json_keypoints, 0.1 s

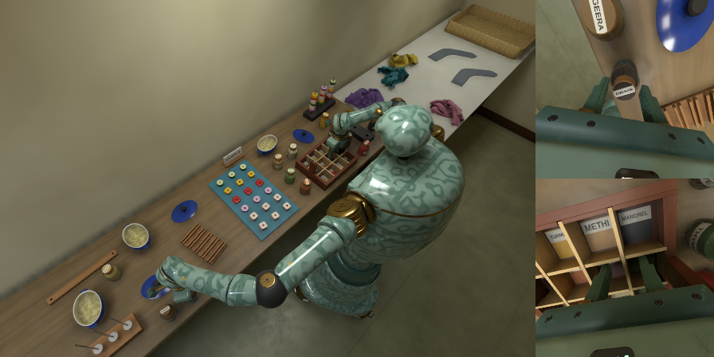R 387 -179 908, 0 -3 -100, 1 -100 3, 44. L 304 717 938, -2 0 -100, 87 -49 -2, 48. Base. Camera -43 697 1958, 41 -41 -82, -68 -73 2
{"right": {"points": [386.0, -175.7, 1027.6, 386.2, -147.5, 906.7, 387.1, -211.3, 908.6]}, "left": {"points": [305.4, 716.9, 1058.0, 333.2, 700.6, 937.4, 273.8, 734.3, 938.5]}, "base": [0.0, 0.0, 0.000]}

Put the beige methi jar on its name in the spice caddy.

{"right": {"points": [385.7, -176.4, 1028.6, 386.0, -146.2, 907.6, 387.0, -213.8, 909.7]}, "left": {"points": [305.0, 716.9, 1058.4, 332.9, 700.5, 937.9, 273.6, 734.3, 938.9]}}
